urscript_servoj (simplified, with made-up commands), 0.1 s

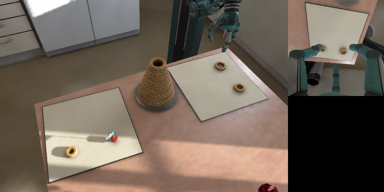R joints -71 48 97 -17 -107 -165, 278 480 279, 0 0 -100, -70 -72 0, 82, tips 0 -50 153, 43 25 152, -42 24 152. Torso joints 782. Base. Camera 1141 860 948, -43 -46 -78, -73 69 0
servoj([-1.2411, 0.8371, 1.7015, -0.2958, -1.8742, -2.8850])
rq_move(114)
set_thumb([0.000, -0.050, 0.153])
set_index([0.043, 0.025, 0.152])
set_middle([-0.042, 0.024, 0.152])
set_torso([0.782])
set_base([0.000, 0.000, 0.0000])

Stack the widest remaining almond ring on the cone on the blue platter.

servoj([-1.2417, 0.8365, 1.7032, -0.2959, -1.8750, -2.8846])
rq_move(113)
set_middle([-0.042, 0.025, 0.152])
set_base([0.015, 0.001, 0.1157])
